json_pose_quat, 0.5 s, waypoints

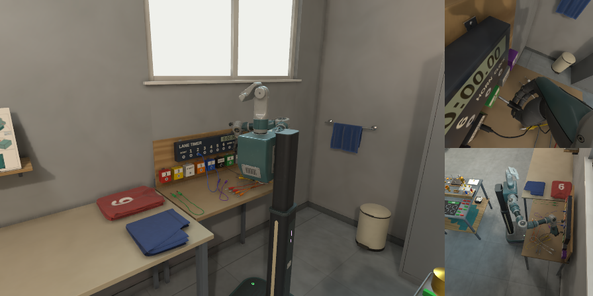R 534 -483 998, 38 16 -91, -23 -94 -26, 9, tips 15 33 124, 24 57 125, 6 57 125, -10 43 56, -22 42 51. Base. Camera -601 1145 1556, 59 -76 -26, -79 -61 0
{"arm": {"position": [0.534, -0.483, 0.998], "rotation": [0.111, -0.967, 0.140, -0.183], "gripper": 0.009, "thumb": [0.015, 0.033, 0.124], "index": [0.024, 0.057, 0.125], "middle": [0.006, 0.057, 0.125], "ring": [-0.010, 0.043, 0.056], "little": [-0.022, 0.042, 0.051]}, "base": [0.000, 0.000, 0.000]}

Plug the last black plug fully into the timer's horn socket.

{"arm": {"position": [0.552, -0.490, 1.003], "rotation": [0.118, -0.978, 0.122, -0.123], "gripper": 0.000, "thumb": [0.017, 0.052, 0.117], "index": [0.022, 0.046, 0.121], "middle": [0.005, 0.049, 0.121], "ring": [-0.010, 0.042, 0.056], "little": [-0.021, 0.042, 0.051]}}
